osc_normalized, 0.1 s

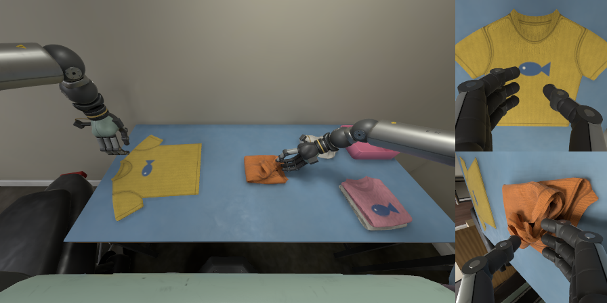R 537 -238 69, 1 76 -65, 0 -65 -76, 27, tips 0 -23 145, 23 22 146, 0 22 147, -23 22 146. L 540 412 165, 0 0 -100, 100 0 0, 32, tips 0 26 145, 23 -24 147, 0 -24 147, -23 -24 146. Base. Head 0 49. Camera 133 0 602, 66 0 -75, 0 -100 0

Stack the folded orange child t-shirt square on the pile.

[0.000, -0.033, 0.020, -0.018, 0.000, -0.001, 0.36, 0.000, 0.000, 0.000, 0.000, 0.000, 0.000, 0.000, 0.000, 0.000, 0.000, 0.000, 0.000, 0.000, 0.000, 0.000, 0.000, 0.000, 0.000, 0.49, 0.000, 0.000, 0.000, 0.000, 0.000, 0.000, 0.000, 0.000, 0.000, 0.000, 0.000, 0.000, 0.000, 0.000, 0.000, 0.000, 0.000]
